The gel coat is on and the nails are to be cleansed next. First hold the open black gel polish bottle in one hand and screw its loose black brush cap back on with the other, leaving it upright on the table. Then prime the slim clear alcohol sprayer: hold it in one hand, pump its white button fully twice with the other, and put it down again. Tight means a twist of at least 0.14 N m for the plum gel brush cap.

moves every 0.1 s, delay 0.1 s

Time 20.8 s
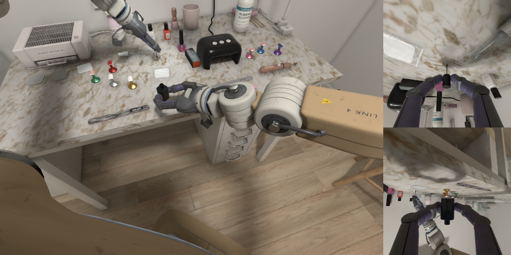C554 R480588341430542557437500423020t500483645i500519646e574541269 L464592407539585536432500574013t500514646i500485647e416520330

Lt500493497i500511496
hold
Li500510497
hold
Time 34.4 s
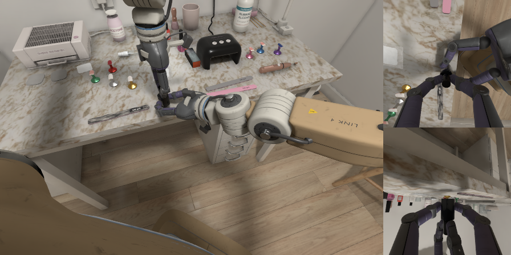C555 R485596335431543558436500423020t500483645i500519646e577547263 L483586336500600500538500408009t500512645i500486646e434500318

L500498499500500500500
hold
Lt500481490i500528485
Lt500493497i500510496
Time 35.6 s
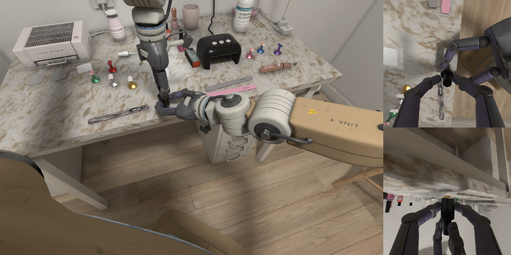C555 R485596335431543558436500423020t500483645i500519646e577547263 L483586336500600499538500408021t500519646i500481646e434499318

L500499498500459500500
L499499499500449501500
L500498499501447501500
L501498499501448501500
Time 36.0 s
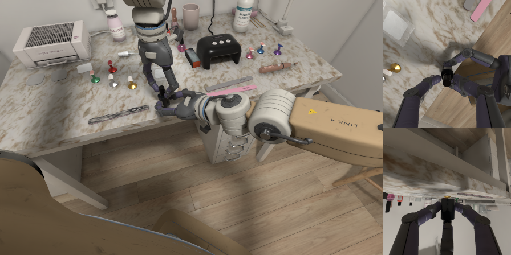C555 R485596335431543558436500423020t500483645i500519646e577547263 L483586336500600499584500446023t500520646i500481647e434501319

L500498498501448500500t500501500
L500498499500447500500e501498499
L500499499500447500500
L501498499501447501500
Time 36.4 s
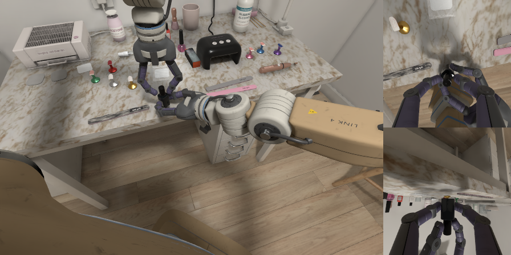C555 R485596335431543558436500423020t500483645i500519646e577547263 L483586336500600499598500521023t500521646i500481647e434501319

L500499498500448501500
L500498498500447500500e502499500
L500498499501448500500
L500498499501447501500
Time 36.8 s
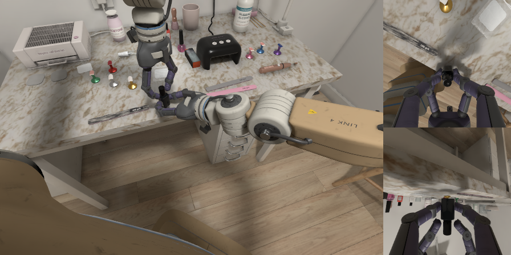C555 R485596335431543558436500423020t500483645i500519646e577547263 L483586336500600499555500584024t500521646i500481647e434501319

L500499498500447500500
L501498498500448500500e502499499
L501498498500448500500
L501498499500447501500
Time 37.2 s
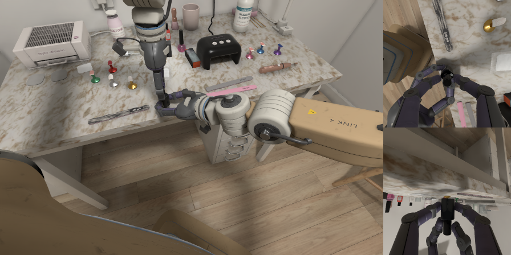C555 R485596335431543558436500423020t500483645i500519646e577547263 L483586335500600500470500595024t500521646i500481647e434501319

L500499499500447501500e502499500
L500499499500448500500
L500498498500448500500
L500498498500447500500
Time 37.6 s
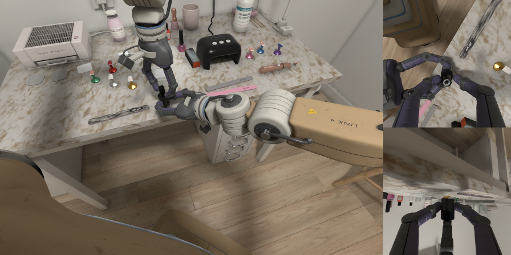C555 R485596335431543558436500423020t500483645i500519646e576547263 L483586336500600499411500546024t500521646i500481647e434501319

L500498499500447501500e502500500
L500498499500447501500
L501498498501451501500
L500499498501470500500
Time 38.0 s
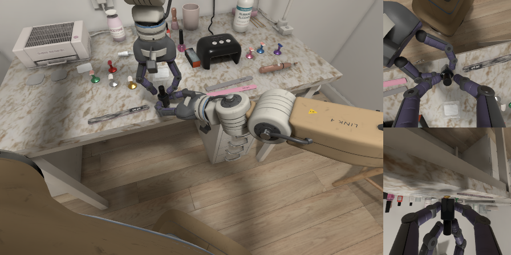C555 R485596335431543558436500423020t500483645i500519646e577547263 L483586336500600499404499472024t500521646i500481647e434501319

L500499499500489500500
hold
L501498498500500500500t500496500i500505500
L501498498
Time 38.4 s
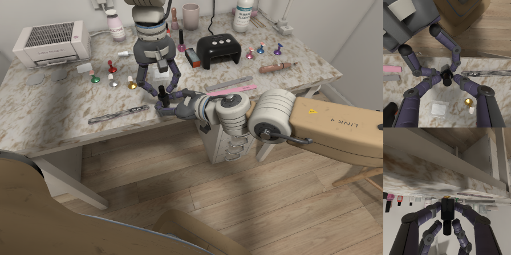C555 R485596335431543558436500423020t500483645i500519646e577547263 L483586336500600499407499463024t500521646i500481647e434501319

Li500505500
Lt500496500i500505500
Lt500496500i500505500
Ri500462479 Lt500499501i500501500
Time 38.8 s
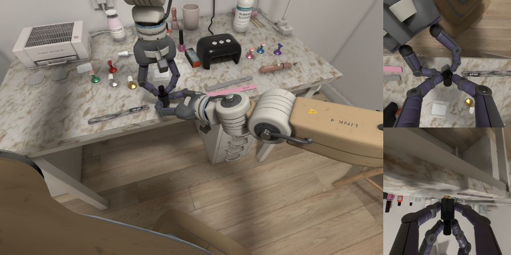C555 R485596335431543558436500423020t500483645i500519646e577547263 L483586336500600499407500463014t500516646i500486647e434501319

Lt500492497i500514494
Lt500482491i500528485
L500499499500504500500t500475486i500537477
L500499499500523500500
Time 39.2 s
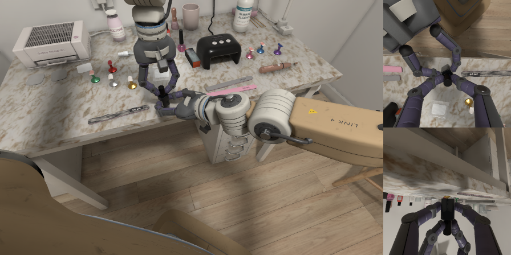C555 R485596335431543558436500423020t500483645i500519646e577547263 L483586336500600499407500464010t500514645i500488646e434501319

L500498498500543500500t500476487i500536477
L500498498500553500500e502498499
L500498499500555499500
L500499499500555499500e501501501
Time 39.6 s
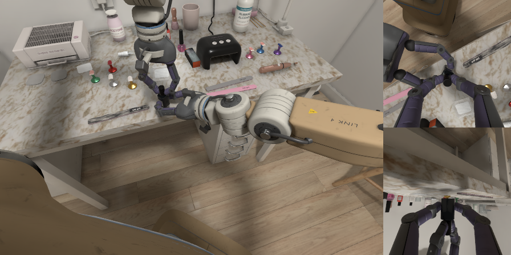C555 R485596335431543558436500423020t500483645i500519646e577547263 L483586336500600499404500527009t500514645i500488646e434500318

L500498498500555500500e502502502
L500499498500556500500e503502502
L500499499500556500500e503501501
L500498499500556500500e502501501
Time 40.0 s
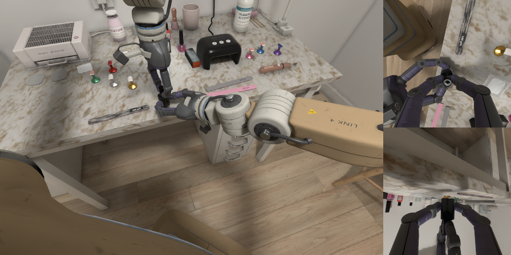C555 R485596335431543558436500423020t500483645i500519646e577547263 L483586336500600499454501589009t500513645i500488646e434500318

L500498498500555500500e502501501
L501498498500555499500e502501501
L501498499500555499500e502501501
L500499499500556500500e502501501
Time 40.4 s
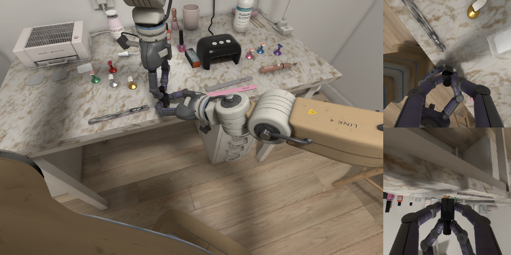C555 R485596335431543558436500423020t500483645i500519646e577547263 L483586336500600499535501594009t500513645i500488646e434500319

L500499498501555500500e502501500
L500498498500556499500e501501500
L500498499500556499500e501501501
L500498499500555500500e502501501
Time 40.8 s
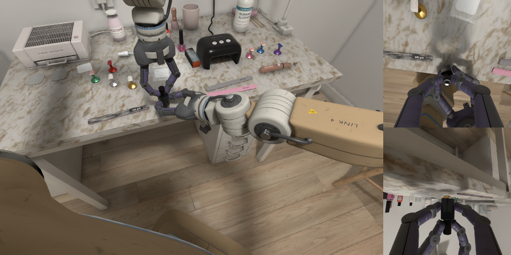C555 R485596335431543558436500423020t500483645i500519646e577547263 L483586336500600499593500537009t500513645i500488646e434500318

L500499498500553500500
L501498498500545500500e502501501
L501498499500534500500
L500499499500528500500
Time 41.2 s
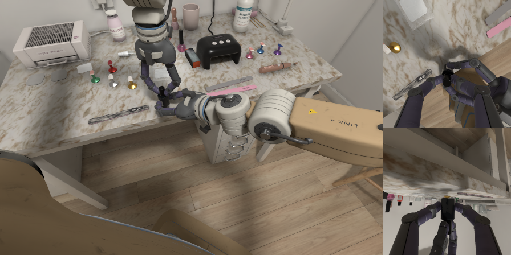C555 R485596335431543558436500423020t500483645i500519646e577547263 L483586336500600499594500467009t500513645i500488646e434500318

L500498499500527500500e500502501
L500498498500528499500
L500498498500528500500e501502501
L500498498500528500500
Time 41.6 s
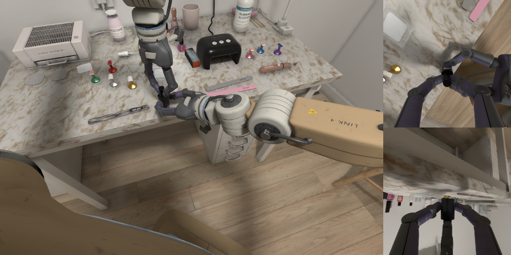C555 R485596335431543558436500423020t500483645i500519646e577547263 L483586336500600499573500432009t500513645i500488646e434500318

L500498499500527500500e502501501
L500498499500528500500
L500499498500527500500e502501501
L501498498500520500500
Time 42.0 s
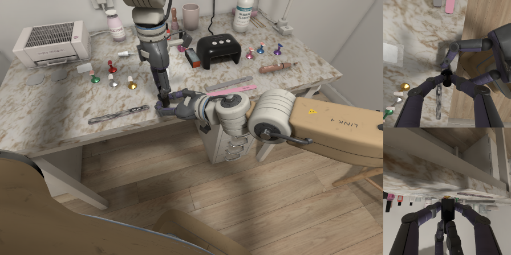C555 R485596335431543558436500424020t500483645i500519646e577547263 L483586336500600500539500408009t500513645i500488646e434500318

L500498498500511500500
Rt500523489i500461477 L500498499500505500500
L500498499500498500500
hold
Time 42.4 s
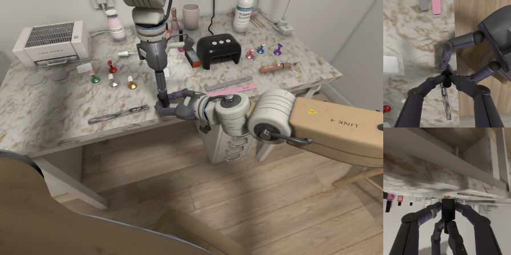C555 R485596335431543558435500424020t500484645i500519646e577547263 L483586336500600499525500403009t500513645i500488646e434500318

hold
hold
hold
hold
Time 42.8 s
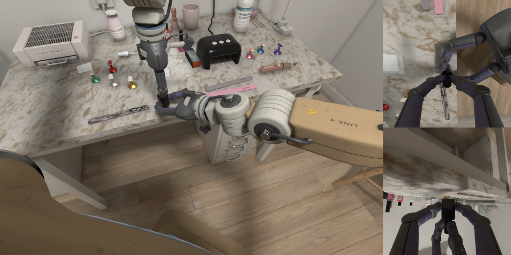C555 R485596335431543558435500424020t500484645i500519646e577547263 L483586336500600499528500404009t500513645i500488646e434500318

hold
hold
Lt500485493i500524488
Lt500497499i500504499
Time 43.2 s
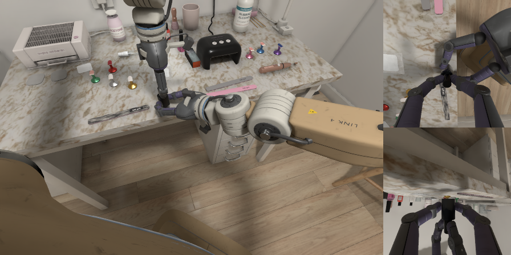C555 R485596335431543558435500424020t500484645i500519646e577547263 L483586336500600499528500404009t500513645i500488646e434500318

Lt500502500i500498500
Lt500504500i500497500
L501499498
hold
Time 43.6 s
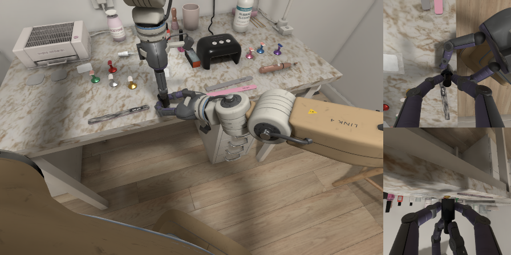C555 R485596335431543558436500424020t500483645i500519646e577547263 L483586336500600499528500404016t500517645i500485647e434500318

Li500497500
hold
L500498499500491500500t500501501
L499498499500470500500e500506504
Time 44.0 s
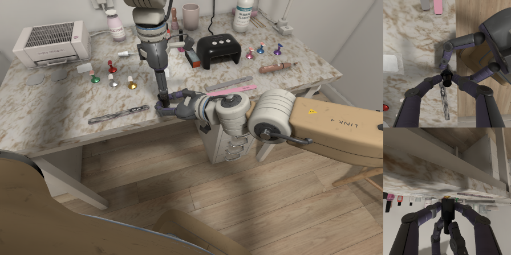C555 R485596335431543558436500423020t500483645i500519646e577547263 L483586336500600499529500404019t500518645i500482647e435500318

L499499498501453501500t500501501i500499500
L498499498501446501500t500501500
L499498499500453500500e501500500
L500498499500474500500
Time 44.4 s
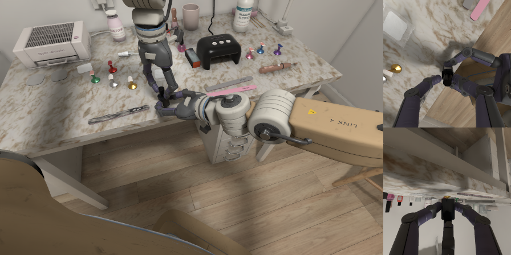C555 R485596335431543558436500423020t500483645i500519646e577547263 L483587336499600499582500443021t500519646i500481647e434501319

hold
hold
L500499499500500500500t500496500i500505500
Rt500522490
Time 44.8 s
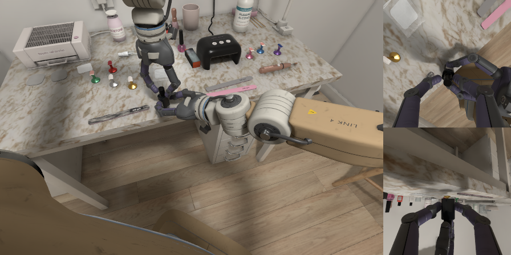C555 R485596335431543558436500423020t500483645i500519646e577547263 L483587336499600499590500455022t500519646i500481647e434501319

Lt500496500i500505500
L500498498t500501500i500505500
Lt500501500i500505500
Lt500492497i500511495
